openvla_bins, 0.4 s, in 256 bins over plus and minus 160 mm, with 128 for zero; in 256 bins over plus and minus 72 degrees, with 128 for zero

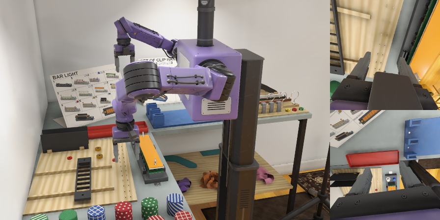R -200 -207 1694, 0 93 36, 94 -13 32, 66. L -146 180 1290, 0 94 35, 97 -8 21, 68. Base. Camera 1540, -1 -93 -36

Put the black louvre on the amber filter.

128 128 128 128 128 128 179 68 146 98 128 130 128 185 128 128 128
